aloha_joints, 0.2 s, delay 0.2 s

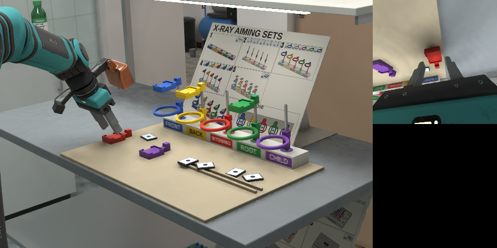R joints -63 1 108 -24 52 54, 429 562 50, 44 17 -88, -36 93 0, 51. Camera 92 -961 545, 32 90 -31, 94 -35 -4
[-1.096, 0.015, 1.885, -0.412, 0.905, 0.934, 0.46]

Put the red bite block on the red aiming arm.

[-1.096, 0.027, 1.920, -0.427, 0.863, 0.958, 0.46]
